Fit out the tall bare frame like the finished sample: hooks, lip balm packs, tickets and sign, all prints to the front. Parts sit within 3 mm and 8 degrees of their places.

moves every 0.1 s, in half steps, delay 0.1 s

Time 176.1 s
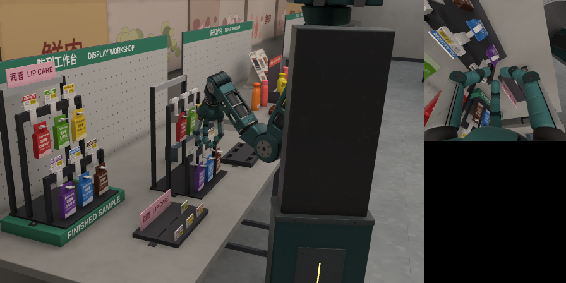C518 R502626621489599504515506401021t500481652i516509652m484509652e553608570

R477540405498500496500
R479540403498500496500
R481538401
R481538401496500498500
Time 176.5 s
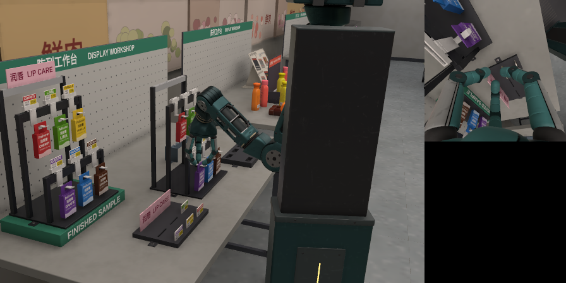C518 R497635600492600503515505401021t500481652i516509652m484509652e556611560

R479538403496500496500
R477538405
R475538405498500498500
R475540405496500496500
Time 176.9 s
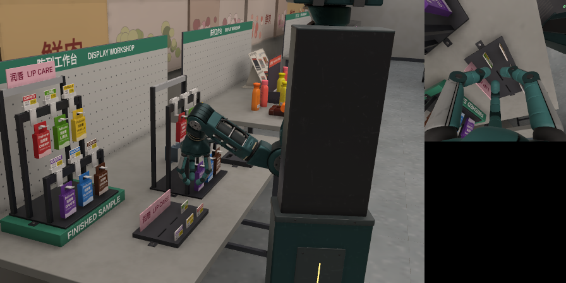C518 R492643578495600502515503401021t500481652i516509652m484509652e559612553

R475538405496500496500
R473538404496500496500
R474538406
R478536411498500498500
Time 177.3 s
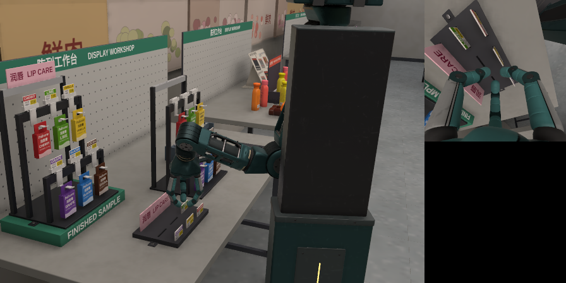C518 R487652557498600501515502401021t500481652i516509652m484509652e555611548

R484528428498500498500
R490520450
R495510475
R499502494498500500500
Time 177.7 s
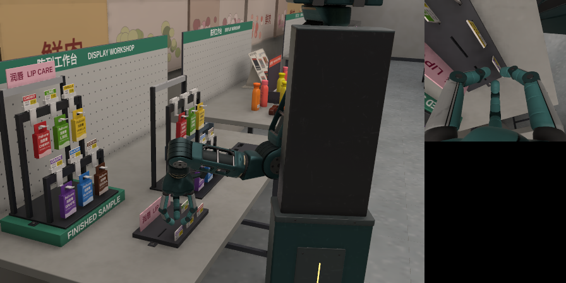C518 R483658543499600501515501401021t500481652i516509652m484510652e550610543

hold
hold
hold
hold
R502516500
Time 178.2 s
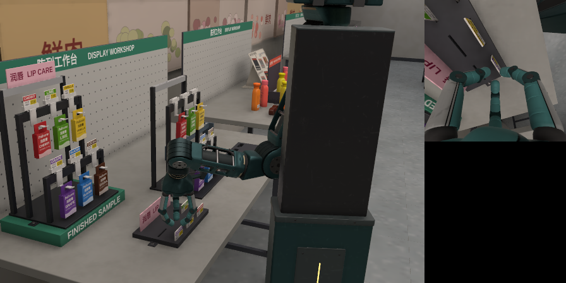C518 R483658543500600500515500401021t500481652i516509652m484510652e549609543

R504532500t500503500i498499500m502499500
R504534500t500505500i496498500m504498500
R502528500498498500500
R500516500t500505500i496498500m504498500
